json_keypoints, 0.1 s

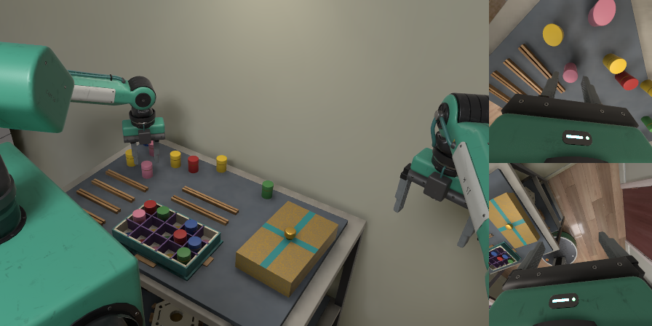R 646 -301 316, 0 0 -100, 0 -100 0, 110. L 583 468 77, 0 0 -100, 85 -53 0, 46. Base. Camera -39 -472 858, 61 55 -58, 70 -72 5
{"right": {"points": [646.5, -300.8, 435.6, 646.3, -235.9, 315.5, 646.3, -365.9, 315.7]}, "left": {"points": [582.6, 468.0, 197.0, 610.8, 450.4, 77.0, 554.7, 485.4, 77.0]}, "base": [0.0, 0.0, 0.000]}

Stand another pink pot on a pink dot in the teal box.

{"right": {"points": [646.7, -300.7, 435.5, 646.5, -235.7, 315.5, 646.4, -365.7, 315.5]}, "left": {"points": [582.8, 468.2, 182.2, 611.1, 450.6, 62.2, 555.0, 485.7, 62.1]}, "base": [0.1, 0.1, 0.000]}
